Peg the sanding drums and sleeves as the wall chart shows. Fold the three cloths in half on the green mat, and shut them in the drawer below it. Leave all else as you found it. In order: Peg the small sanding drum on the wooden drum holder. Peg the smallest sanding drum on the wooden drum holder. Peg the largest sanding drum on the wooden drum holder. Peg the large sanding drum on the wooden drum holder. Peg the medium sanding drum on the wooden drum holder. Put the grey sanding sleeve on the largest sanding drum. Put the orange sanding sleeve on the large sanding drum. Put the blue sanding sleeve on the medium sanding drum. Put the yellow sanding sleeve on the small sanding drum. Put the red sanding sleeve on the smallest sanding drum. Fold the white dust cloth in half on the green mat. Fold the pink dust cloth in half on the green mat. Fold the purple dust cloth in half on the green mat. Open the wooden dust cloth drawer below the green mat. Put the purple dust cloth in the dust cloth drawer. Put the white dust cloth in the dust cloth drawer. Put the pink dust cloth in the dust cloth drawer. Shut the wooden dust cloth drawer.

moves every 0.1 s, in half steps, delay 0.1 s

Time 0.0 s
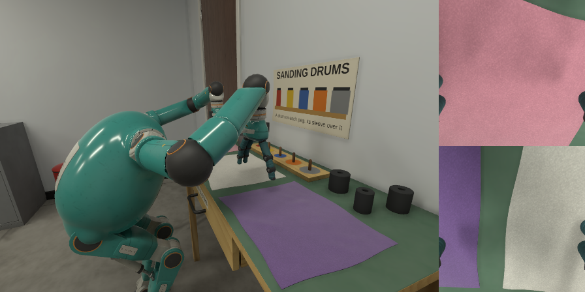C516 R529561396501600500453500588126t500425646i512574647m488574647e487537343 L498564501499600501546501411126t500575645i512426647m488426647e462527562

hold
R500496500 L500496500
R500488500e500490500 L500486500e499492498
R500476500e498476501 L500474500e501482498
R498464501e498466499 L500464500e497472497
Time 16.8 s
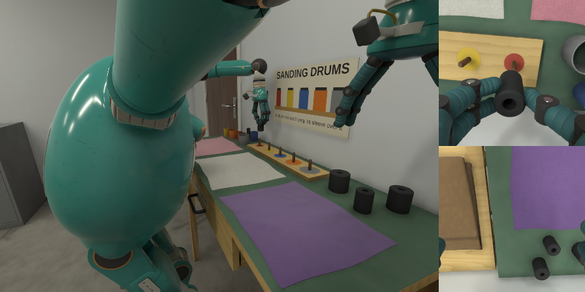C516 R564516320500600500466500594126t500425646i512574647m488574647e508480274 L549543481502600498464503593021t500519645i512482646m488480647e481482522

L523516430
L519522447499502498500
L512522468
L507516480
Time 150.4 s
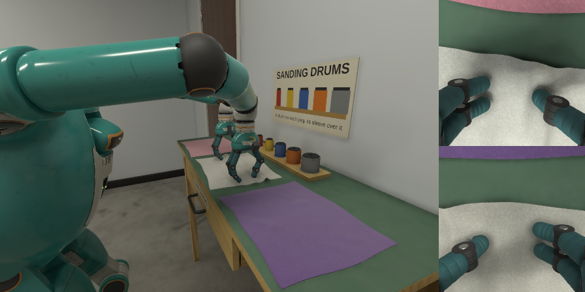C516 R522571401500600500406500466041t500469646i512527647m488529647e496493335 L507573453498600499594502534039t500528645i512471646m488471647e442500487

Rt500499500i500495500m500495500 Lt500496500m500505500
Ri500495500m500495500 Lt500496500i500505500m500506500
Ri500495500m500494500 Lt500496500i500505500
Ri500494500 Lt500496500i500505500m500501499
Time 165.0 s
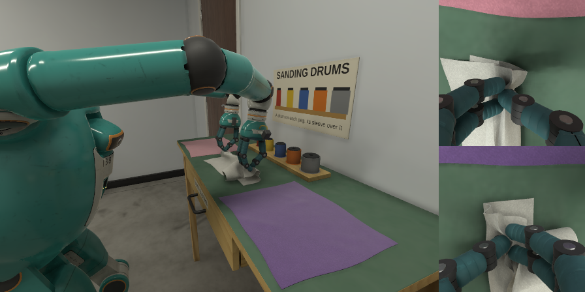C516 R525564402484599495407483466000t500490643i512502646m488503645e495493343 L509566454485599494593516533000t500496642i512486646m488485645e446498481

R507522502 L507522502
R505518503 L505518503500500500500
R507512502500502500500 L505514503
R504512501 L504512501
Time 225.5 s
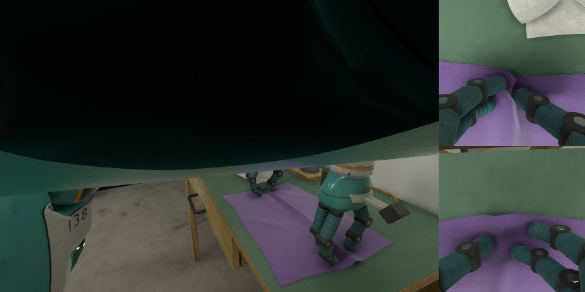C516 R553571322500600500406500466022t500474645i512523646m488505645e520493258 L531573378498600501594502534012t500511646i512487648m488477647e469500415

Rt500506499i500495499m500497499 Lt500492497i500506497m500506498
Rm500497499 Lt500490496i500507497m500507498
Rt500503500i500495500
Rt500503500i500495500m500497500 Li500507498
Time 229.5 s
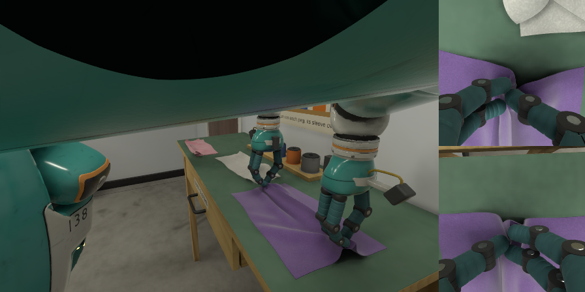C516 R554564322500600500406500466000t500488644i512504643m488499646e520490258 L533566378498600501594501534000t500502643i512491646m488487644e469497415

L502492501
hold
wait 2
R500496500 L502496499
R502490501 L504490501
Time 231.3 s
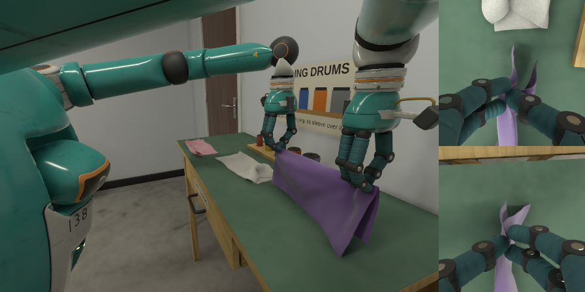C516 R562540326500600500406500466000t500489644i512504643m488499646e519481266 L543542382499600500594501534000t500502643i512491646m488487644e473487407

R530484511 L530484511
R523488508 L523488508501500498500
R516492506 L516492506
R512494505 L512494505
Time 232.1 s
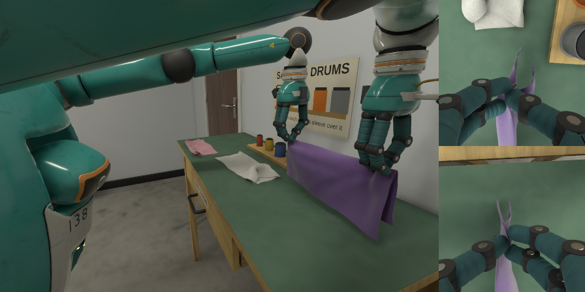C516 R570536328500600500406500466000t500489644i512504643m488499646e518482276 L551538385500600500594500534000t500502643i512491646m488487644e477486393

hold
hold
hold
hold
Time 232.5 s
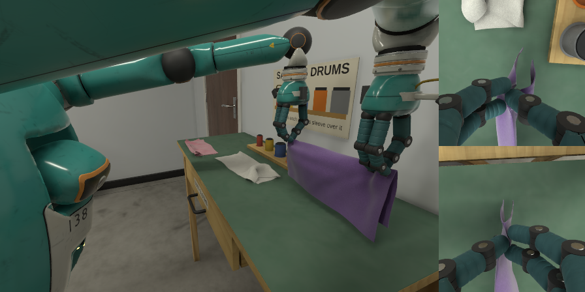C516 R570536329500600500406500466000t500489644i512504643m488499646e518482276 L551538385500600500594500534000t500502643i512491646m488487644e477486394

hold
hold
hold
hold
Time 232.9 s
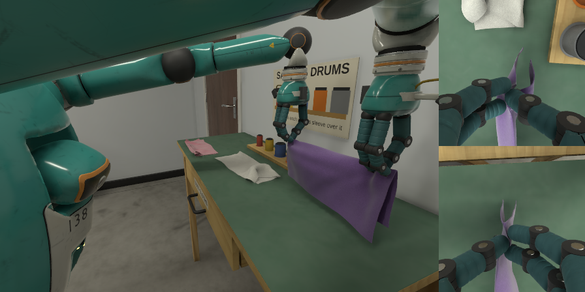C516 R570536329500600500406500466000t500489644i512504643m488499646e518482276 L551538385500600500594500534000t500502643i512491646m488487644e477486394

hold
hold
hold
hold
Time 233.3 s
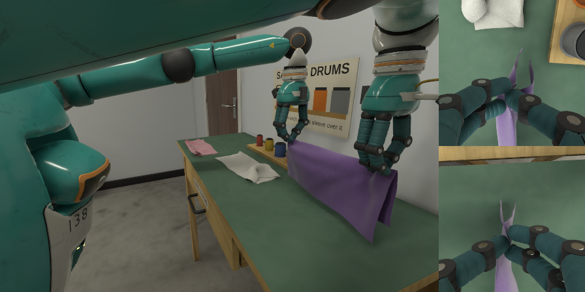C516 R570536329500600500406500466000t500489644i512504643m488499646e518482276 L551538385500600500594500534000t500502643i512491646m488487644e477486394

hold
hold
hold
R500504500 L500504500
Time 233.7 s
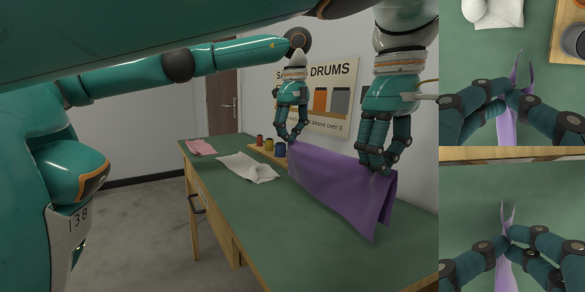C516 R570536329500600500406500466000t500489644i512504643m488499646e518482276 L551538385500600500594500534000t500502643i512491646m488487644e477486394

R500508500 L498508501
R498514499 L498514499
R496518499 L496516499
R495524497 L494522500
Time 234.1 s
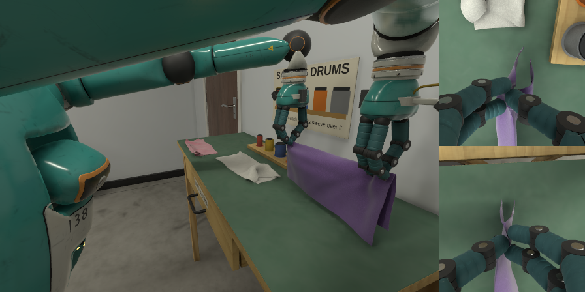C516 R570538328500600500406500466000t500489644i512504643m488499646e518482275 L551540384500600500594500534000t500502643i512491646m488487644e477487395

R493528496 L491526498
R486528493 L486530493
R479528491501500498500 L481528493499500498500
R473524491 L475522490
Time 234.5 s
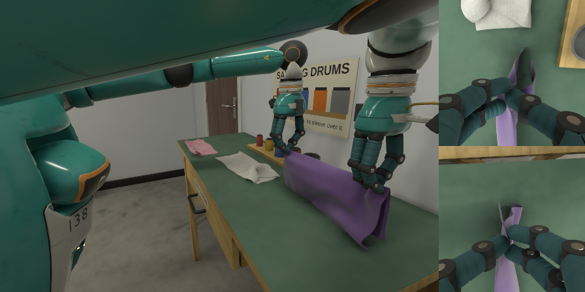C516 R567544328501600500406500466000t500489644i512504643m488499646e519484272 L548546384500600500594500534000t500502643i512491646m488487644e476489400

R470520489501500498500e500492463 L470518489501500498500
R470518487501500498500 L468518490501500498500
R470516487501500498500 L468518490501500496500
R468514488501500498500 L468514488
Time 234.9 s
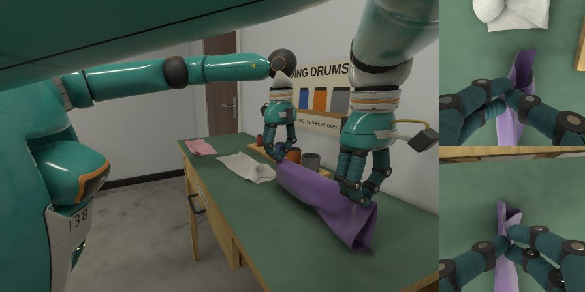C516 R561549325503600501406503466000t500489644i512504643m488499646e519483264 L542550381503600501594497534000t500502643i512491646m488487644e472490410

R466514488501500498500 L468514488499500498500
R467512486501500498500 L468512488501500498500
R468512488501500498500 L468512488501500498500
R468512488501500498500 L466512488501500498500
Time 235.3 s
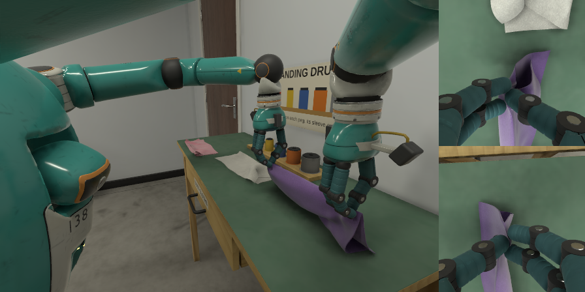C516 R554551322505600502406506466000t500489644i512504643m488499646e519482256 L535553379505600502594494534000t500502643i512491646m488487644e468490416

R468514488501500498500 L466514488501500498500
R467514486501500496500 L468514488501500496500
R466516488 L468514488
R468516488501500498500 L468516488501500498500
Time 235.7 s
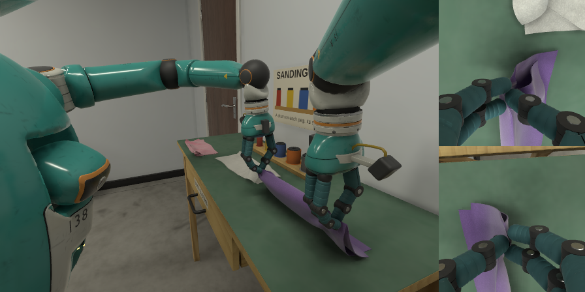C516 R547554320509600503406509466000t500489644i512504643m488499646e518482250 L528556376508600503594491534000t500502643i512491646m488487644e465490421

R470518487501500498500 L470518489501500496500
R470518487501500496500 L470518489501500496500e489496513
R470518489501498496500 L470518489501500496500
R470520489503500495500 L470518489501500498500
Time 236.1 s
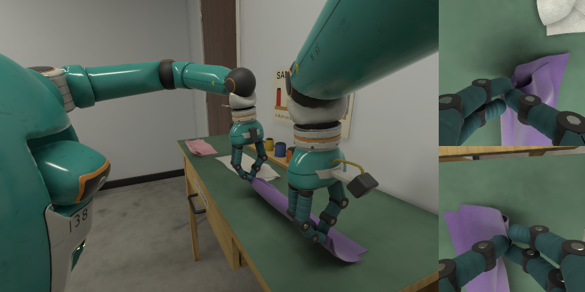C516 R540558318511599504407512466000t500489644i512504643m488499646e517482246 L521560374511599504593488534000t500502643i512491646m488487644e462490425

R470522489 L470522489501500498500
R472522489501500498500 L472522489501500496500
R474524488501500496500e497500490 L475524490501500496500
R477526492 L477526492501500498500
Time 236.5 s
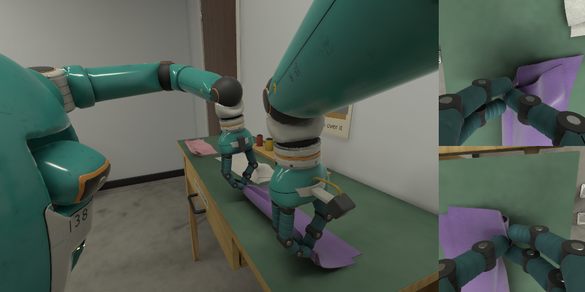C516 R534563315514599505407515467000t500489644i512504643m488499646e516483242 L515564371514599505593485534000t500502643i512492646m488487644e461491427

R480522495501500498500 L480524493
R484520494 L486520495
R488516495 L488516495501500498500
R491512496 L491512496
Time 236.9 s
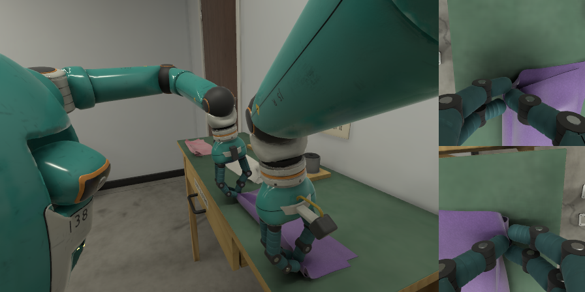C516 R530568314516599506407517467000t500489644i512504643m488499646e516484241 L511569370515599505593484534000t500502643i512492646m488487644e460494427

R493508498 L493508498
hold
R500502500 L500502500
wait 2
R500500500499500498500 Lt500489494i500511495
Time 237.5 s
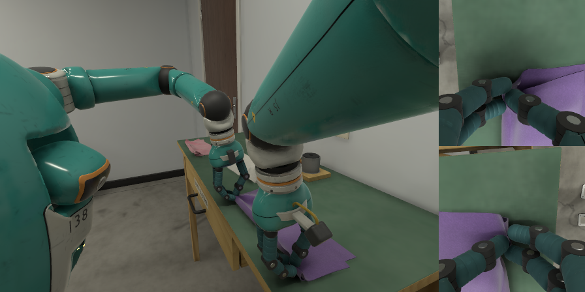C516 R529569314516599506407517467000t500489644i512504643m488499646e516485241 L510571370516598506593483534000t500502643i512492646m488487644e460495428

Rt500504498i500504501m500499498 Lt500498498i500504498m500501500
Rt500490501i500517503m500517501 Lt500514502i500491500m500492502
Rt500480502i500524504m500528501 Lt500526502i500481500m500485502
Rt500479502i500522502 Lt500526503i500480501
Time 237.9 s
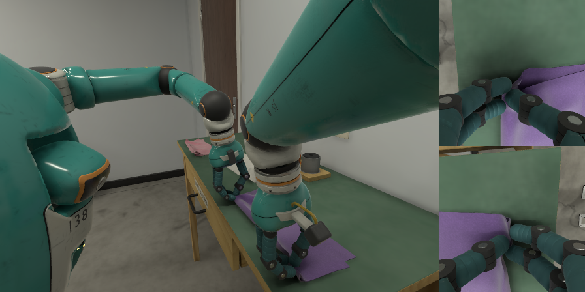C516 R529569314517598506407518467000t500488643i512509644m488502646e516485241 L510571370516599506593483534000t500504643i512491646m488486645e460495428

Ri500514501m500520500 Li500486501
Rt500495500 Lt500506500i500494500
hold
Rm500502500
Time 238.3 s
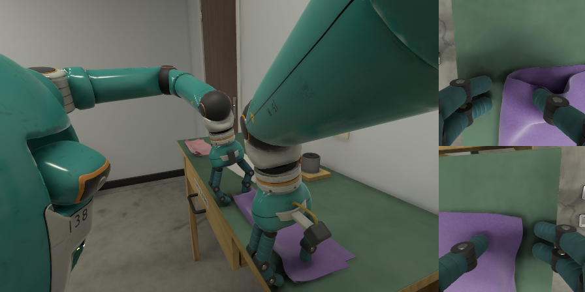C516 R529569314517598505407518467044t500468645i512530647m488529647e516485241 L510571370516598506593483534040t500529646i512472647m488473646e460495428

hold
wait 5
R500496500 L500492500
R500492500 L500482500
R500486500 L500474500
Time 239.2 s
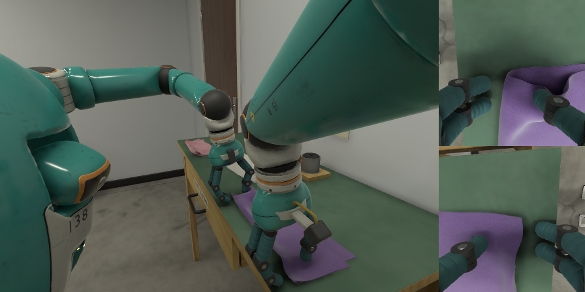C516 R529569314517598505407518467046t500468645i512531647m488531647e516485241 L510570370516598506593483534040t500529645i512472646m488472646e460494428

R500482500 L498470501
R500478500 L497462503
R500472500 L497456511
R502466501501500502500 L490464534501500498500
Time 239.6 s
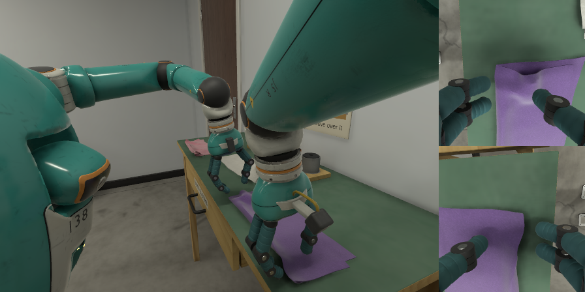C516 R529565314517598506407518467046t500468645i512531647m488531647e516483240 L509562370516598506593483534040t500529645i512472646m488472646e459491428

R503464505 L485476554503500495500
R512470513497500505500 L481488569502500493500e446484546
R520480521496500509500 L479496576502500493500e438486548
R524492529495500514500 L480498580502500493500
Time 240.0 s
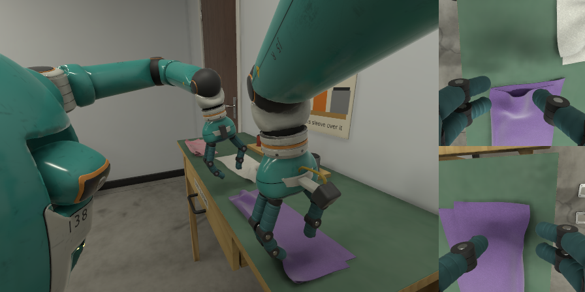C516 R531558315514599505407515467046t500468645i512531647m488531647e515480241 L506558383520598507592478533040t500529645i512472646m488472646e451487436

R527498530495500514500 L480500580502500493500
R526500528495500512500 L478500580504500493500
R523500523496500509500 L478498578504500493500
R517502518498500507500 L479498578504500493500
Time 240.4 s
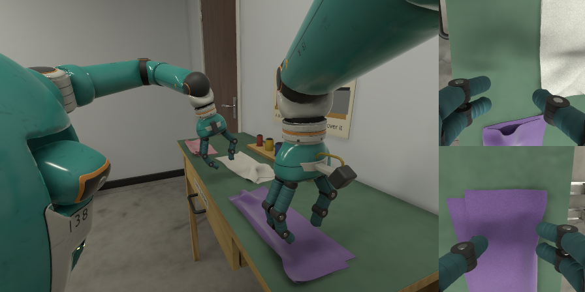C516 R536557321504600501406504466046t500468645i512531647m488531647e517482249 L502557400526596509590473533040t500529645i512472646m488472646e436486445

R512502513497500505500 L479498578502500493500
R509500510499500504500 L481498576502500493500e431490521
R508500508499500504500 L481498569502500493500e438488515
L483498560503500495500
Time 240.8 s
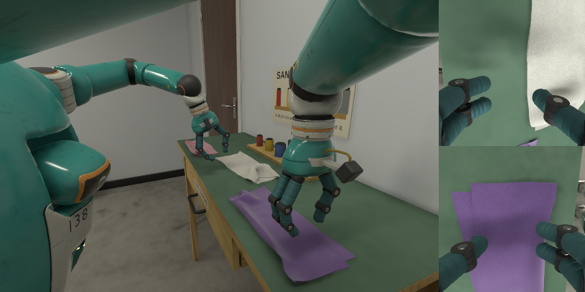C516 R538557324500600500406500466046t500468645i512531647m488531647e519483254 L498557417531594511589467532040t500529645i512472646m488472646e421485451

L485500552503500495500
L491500542
L490500534501500498500
L492500525501498498500
